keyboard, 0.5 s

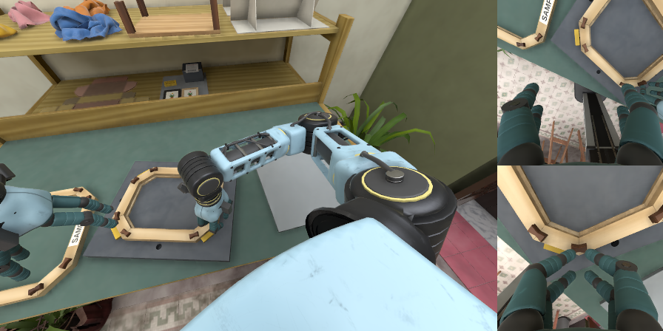R -89 492 196, 0 100 2, 42 -2 91, 12, tips 18 -13 131, 19 15 131, -19 14 131, -19 -14 131. L -321 325 92, 0 100 0, 78 0 62, 112, tips 19 66 131, 19 -66 131, -19 -66 131, -19 66 131. Base. Head -39 52. Camera 1428, 0 79 62, 100 0 0

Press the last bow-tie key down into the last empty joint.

R> f1 k1 x12 thumb 0 4 -1 index 0 -6 -2 middle 0 -6 -2 ring 0 6 -2
